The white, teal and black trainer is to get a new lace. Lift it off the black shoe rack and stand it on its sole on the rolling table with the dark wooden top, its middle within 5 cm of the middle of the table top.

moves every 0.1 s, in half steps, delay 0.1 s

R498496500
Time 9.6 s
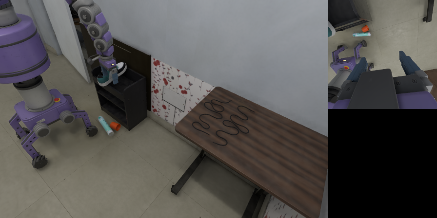C545 R431659473500600500571500430094e404543479

R492502514
R481508536502500498500
R469516560504498496500
R459524577506498494500
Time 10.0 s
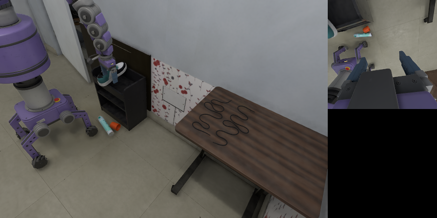C545 R428661480501600501571500430094e403543483

R457528587508498492500
R455528591510498492500
R457526589510498492500
R455528589510498492500
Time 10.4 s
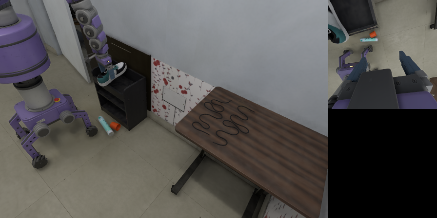C545 R419668502508599508572500431094e401547493

R459528589510498492500
R457530589510498492500
R457530589510498492500
R459530589510498490500
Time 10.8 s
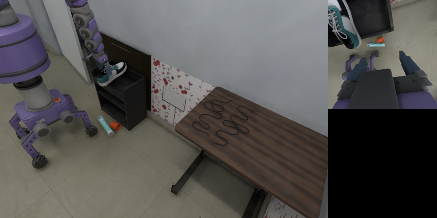C545 R411675519512598514573500432094e398554501

R459530589510498490500
R459532589510498492500
R461532587510498492500
R461534587508498492500
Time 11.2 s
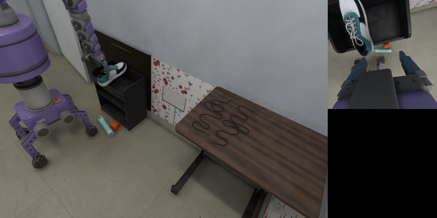C545 R402683541518596522574501433094e392564510

R463538585508498492500e461552563
R465542583508498492500e469550580
R471540574508498492500e485546588
R485538558506498494500
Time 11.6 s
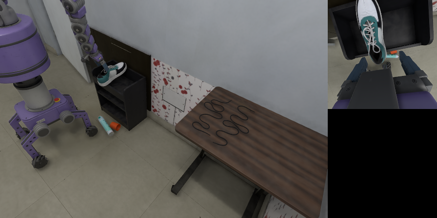C545 R396693558523594527575500434094e386574526

R491528536
R498510514502500498500
R500498502
hold
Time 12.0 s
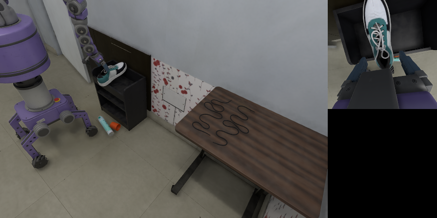C545 R395696561524593528575501434094e385578533

hold
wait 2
R498494498
hold
hold
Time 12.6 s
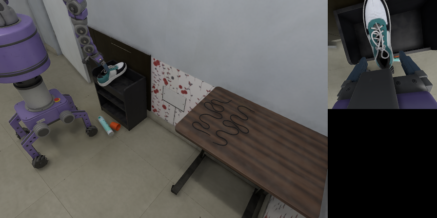C545 R395695561524593528576500434094e385578533

hold
R506502516
R514514532498500500500
R519544536
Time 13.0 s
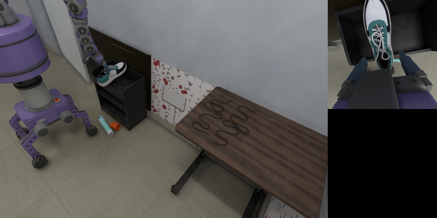C545 R397697564524593528576500434094e385579539

R518570530498498500500
R518570524
R510558518
R510536512
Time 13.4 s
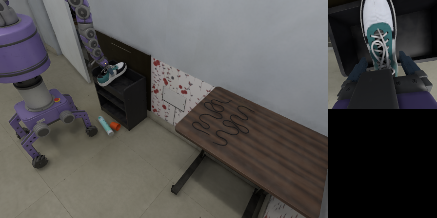C545 R401712570523593527576500435094e385592552

R504524506
R502510504
hold
R500496500
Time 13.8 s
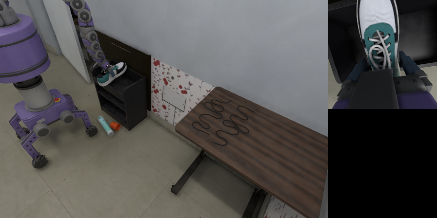C545 R402715571523593527576500435094e385596554

hold
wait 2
R500498500500500500460
R500498500500500500460
R498496498500500500460
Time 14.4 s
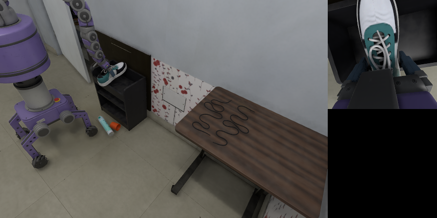C545 R402715571523593527576500435084e385596553

R498496500500500500460
R498496500500500500490
R500496500500500500490
R498488500502500500490
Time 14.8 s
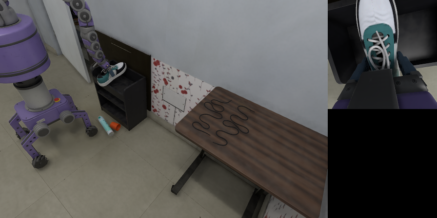C545 R402715571523594527576500435081e385596554

R498472498
R498450494
R498430490
R496414482498500500500
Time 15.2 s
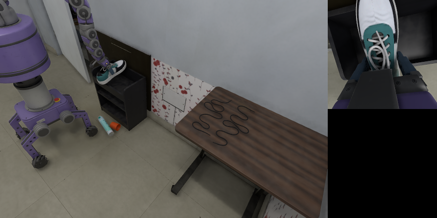C545 R401704569523593527576500435081e386587550

R498400478
R496396472498502502500e511408428
R498394472500504504500e525406436
R505396466498506506500
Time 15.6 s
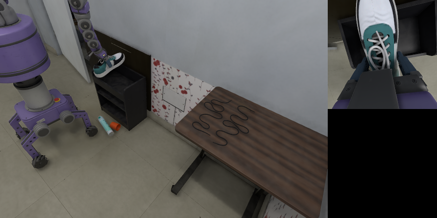C545 R402685565523594525575500434081e389567536

R507396460496506506500
R509398456494506506500
R513398454494506506500
R513400456494508506500
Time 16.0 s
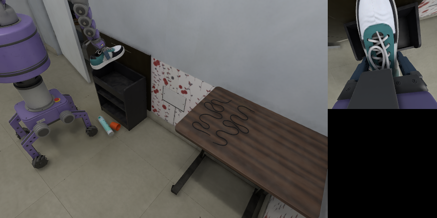C545 R404661554519596520572501430081e390545531

R515400454494508506500
R517400456494508506500
R517400456494508506500
R519400456494508504500
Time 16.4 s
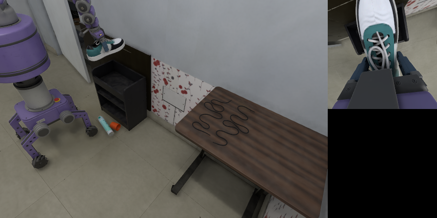C545 R407643546515598515568501427081e386524527

R521398454494506504500
R521400456494506506500
R521398458496506504500
R517408460496506504500
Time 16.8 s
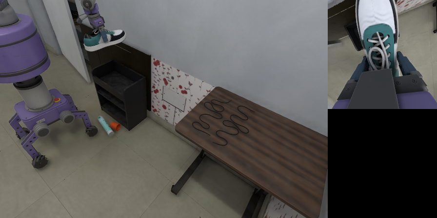C545 R411623537512599511565501424081e381506521

R515422466496506502500
R510448478498504502500
R504474490
hold
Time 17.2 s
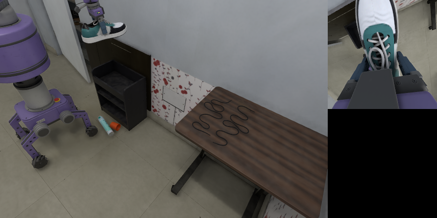C545 R414612532510599509563501422081e377498518

hold
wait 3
R496496502
hold
hold
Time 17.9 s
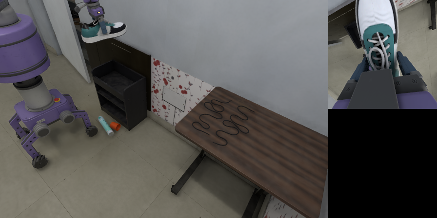C545 R413612532510599509563501422081e377498518

hold
R498494500 B500499500
B499496500
B498491501
B497486502
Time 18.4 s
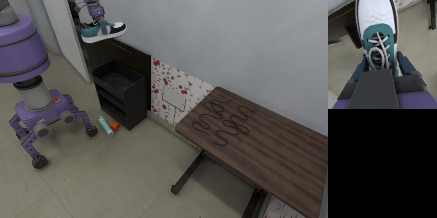C545 R414612531511599509563500422081e378498517

B496481502
B496477502
B495472503
B494468503
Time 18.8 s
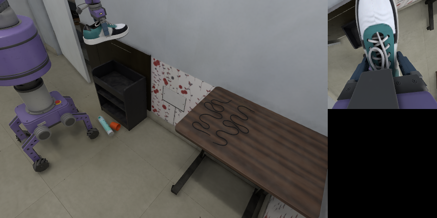C545 R420612523511599509563500423081e384498509

B493464503
B492460504
B491456505
B490452505
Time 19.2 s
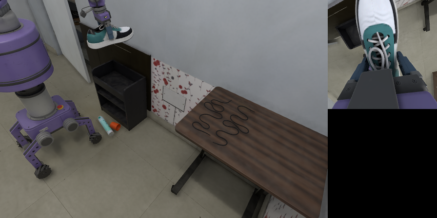C545 R429612511510599509564500423081e393498496

B490448505
B490445505
B489442506
B488439506
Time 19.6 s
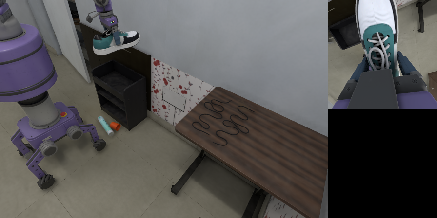C545 R444612491510599509566500425081e407498478

B487436506
B487434506
B487432507
B487431507
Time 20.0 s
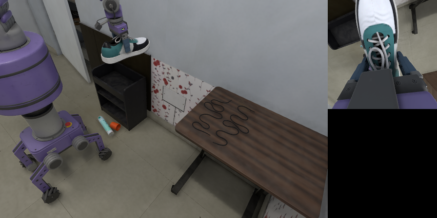C545 R458612473510599510567500426081e423498457

B486428507
B486427507
B486426508
B486425508
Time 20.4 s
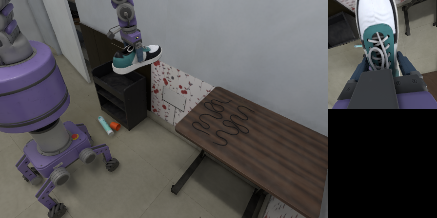C545 R479612448510599510569500427081e442498434

B485425507
B485425507
B486425508
B486425508
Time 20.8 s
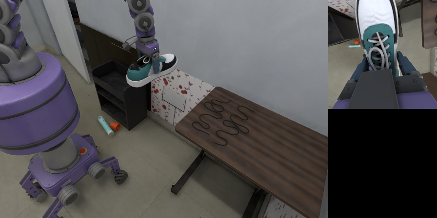C545 R498612425510599510570500429081e462498410

B486426507
B486427507
B486430507
B486431507
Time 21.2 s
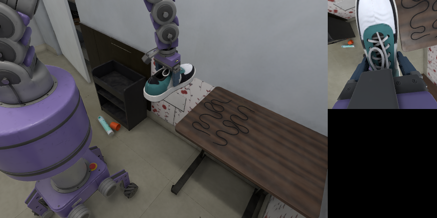C545 R516612406509599510572501430081e481498388

B487433506
B488435506
B488438506
B489441506
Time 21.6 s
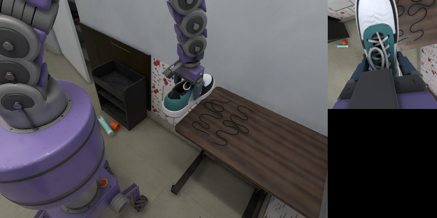C545 R534612386509599510573501432081e499498368

B489444506
B490447506
B490451505
B491454504
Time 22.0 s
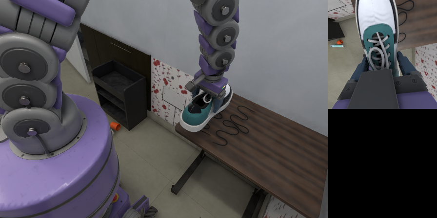C545 R548612371509599511574501433081e514498352

B492458504
B493462504
B493466503
B494471503
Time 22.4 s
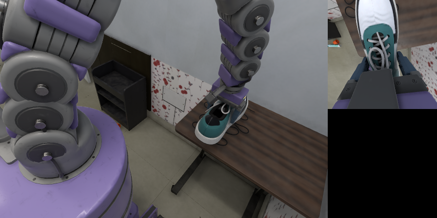C545 R560612359509599511575501434081e526498341

B495475503
B496480502
B497484501
B498489501
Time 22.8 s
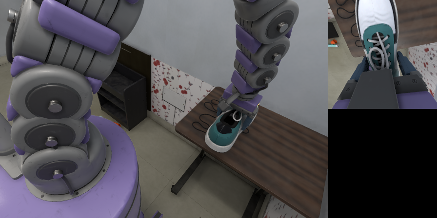C545 R566612353509599511575501434081e532498335

B499494501
hold
hold
hold
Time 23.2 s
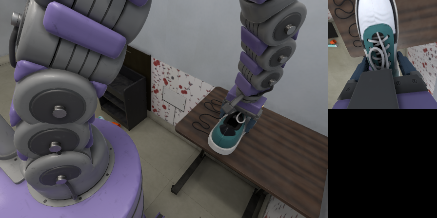C545 R566612353509599511575500434081e533498334

hold
hold
R522500504
R548504513500498500500
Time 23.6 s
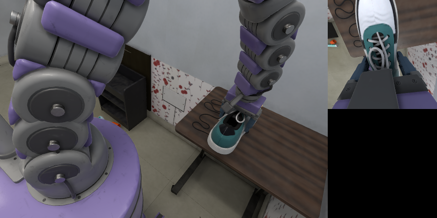C545 R568612354509599511575500434081e534499334

R572512521500494498500
R586516525500494498500
R590520525502494498500
R590526525502494498500
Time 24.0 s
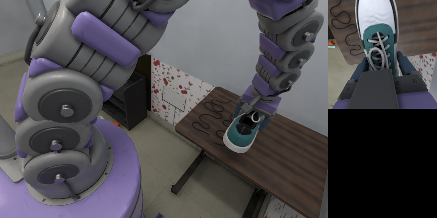C545 R586617358507599511578501438081e546508336

R586532525500494496500
R582538525500494496500
R574550523502494496500
R564560519
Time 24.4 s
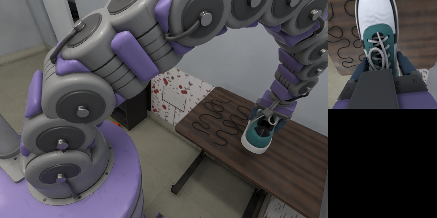C545 R604626363508599511581500441081e558523340

R546560515500498498500
R528554508
R510542504
R500526502
